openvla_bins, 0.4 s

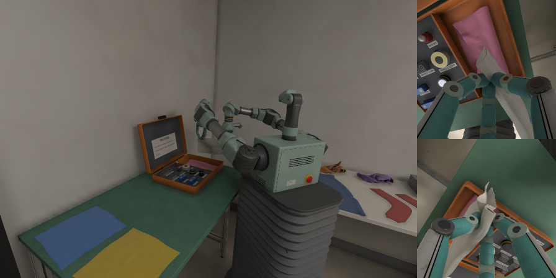R 127 22 1345, -7 95 29, -34 25 -91, 0, tips 0 -12 147, 5 2 149, -5 3 149. L -50 -8 1399, -10 95 30, 33 -25 91, 2, tips 0 16 144, 5 0 147, -5 1 146. Base. Camera 622, 4 -96 -28

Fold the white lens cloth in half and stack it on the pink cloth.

125 128 126 128 128 128 41 128 128 128 128 128 128 128 128 128 125 129 126 129 128 127 26 128 128 128 128 128 128 128 128 128 127 129 128
